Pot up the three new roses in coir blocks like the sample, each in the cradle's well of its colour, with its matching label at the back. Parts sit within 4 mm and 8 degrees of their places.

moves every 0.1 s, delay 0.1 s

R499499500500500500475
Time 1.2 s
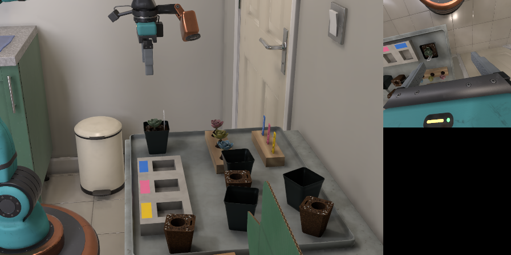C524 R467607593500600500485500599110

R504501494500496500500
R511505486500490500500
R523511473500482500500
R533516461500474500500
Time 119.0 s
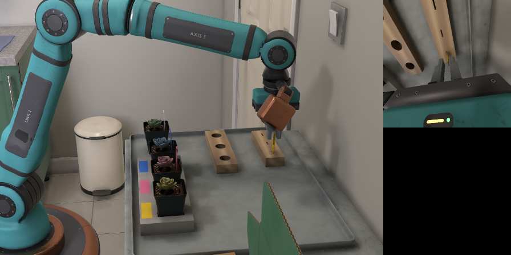C524 R551643555500600500599500511004

hold
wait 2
R499486501
R498473500
R495454496
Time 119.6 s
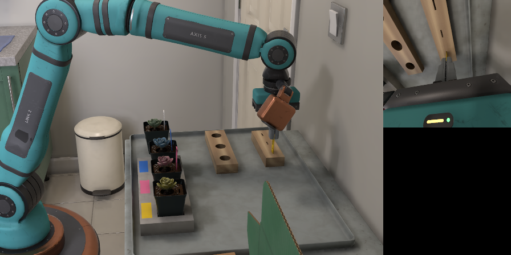C524 R551643555500600500599500511001

R490443490
R480441479
R470447469
R461458458
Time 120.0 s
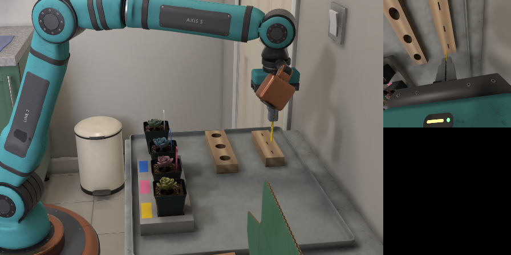C524 R548628552500600500599500511001

R455468452
R452478448
R450485447
R449491446499501500500
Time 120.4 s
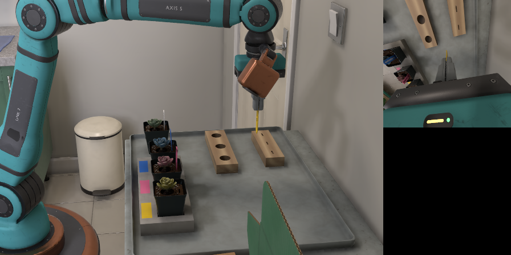C524 R536616538500600500599500511001

R449494445
R449497445
R449498445
R450500446
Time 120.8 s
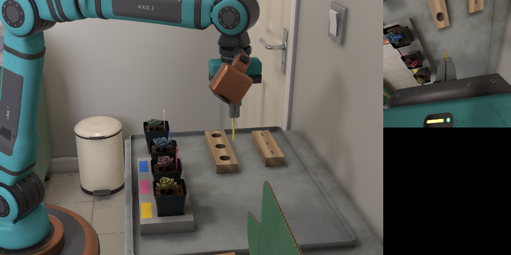C524 R520614520501600500600499510001

R450501446
R449503446
R451505446500501501500
R456511453
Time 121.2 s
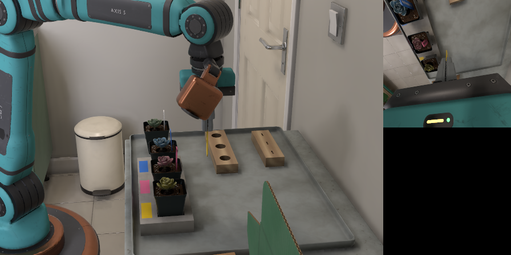C524 R504615503501600500600499510001

R464516462
R477522476499500500500
R487524488
R495518496
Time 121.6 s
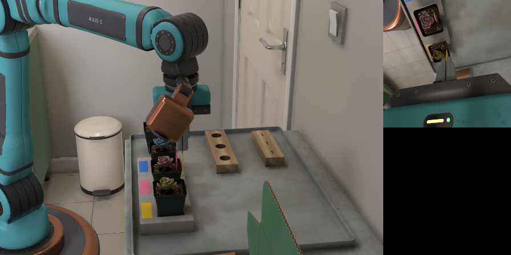C524 R492620489500600501600500509001

hold
hold
hold
hold
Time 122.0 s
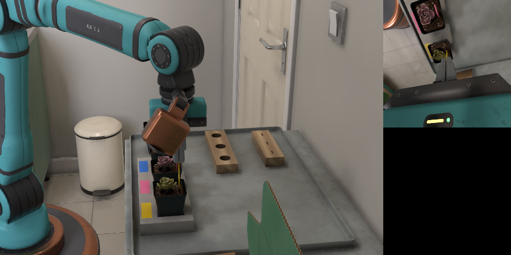C524 R491624488500600500600500509001

R499500501
R499501501
R499503501
R499505501
R499506501
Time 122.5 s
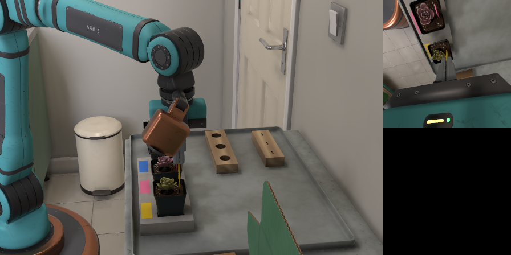C524 R491625488500600500600500509001

R499506501
R499506501
R499506501
R499506501
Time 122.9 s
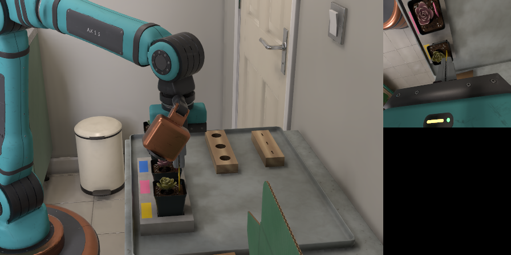C524 R491628488500600500600500509001

R499506501
R499506501
R499507501
R499507501
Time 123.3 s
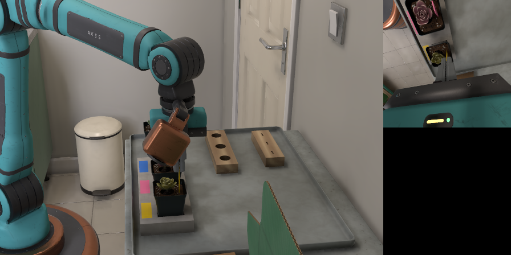C524 R491630488500600500600500509001

R499506501
R499504501
hold
hold
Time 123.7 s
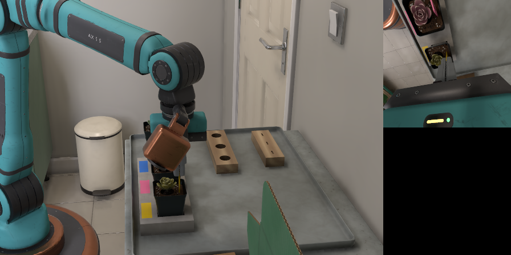C524 R491633488500600500600500509001

hold
R499498500500500500515
hold
hold
